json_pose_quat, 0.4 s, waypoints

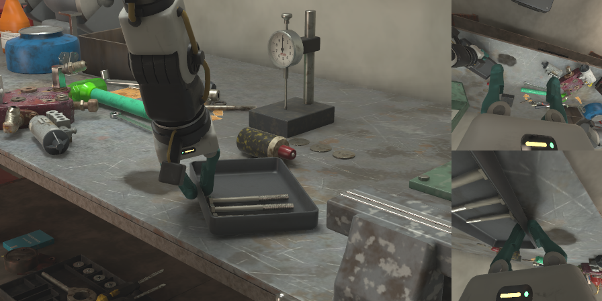R 515 -152 26, 34 15 -93, -79 58 -20, 3. L 402 23 278, 0 0 -100, 0 100 0, 72. Camera -29 -799 373, 64 69 -33, 73 -68 -2
{"right": {"position": [0.515, -0.152, 0.026], "rotation": [0.187, -0.460, 0.868, -0.014], "gripper": 0.003}, "left": {"position": [0.402, 0.023, 0.278], "rotation": [0.001, 0.000, -1.000, 0.000], "gripper": 0.072}}

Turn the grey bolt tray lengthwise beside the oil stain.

{"right": {"position": [0.489, -0.132, 0.026], "rotation": [0.187, -0.593, 0.783, 0.016], "gripper": 0.000}}
